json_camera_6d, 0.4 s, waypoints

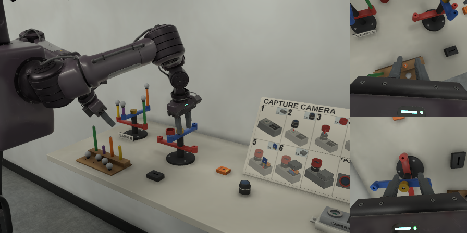R 35 45 1332, 11 89 45, -67 40 -62, 42. L -255 22 1354, 52 67 53, 49 27 -83, 28. Base. Camera 1483, -3 -94 -33
{"right": {"position": [0.035, 0.045, 1.332], "rotation": [0.733, 0.232, -0.640, -0.671, 0.402, -0.623], "gripper": 0.042}, "left": {"position": [-0.255, 0.022, 1.354], "rotation": [0.700, -0.687, 0.193, 0.494, 0.272, -0.826], "gripper": 0.028}, "base": [0.000, 0.000, 0.000]}

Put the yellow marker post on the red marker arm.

{"right": {"position": [0.042, 0.055, 1.317], "rotation": [0.900, 0.099, -0.424, -0.413, 0.505, -0.758], "gripper": 0.042}, "left": {"position": [-0.234, 0.083, 1.337], "rotation": [0.705, -0.684, 0.187, 0.486, 0.274, -0.830], "gripper": 0.028}, "base": [0.000, 0.000, 0.000]}
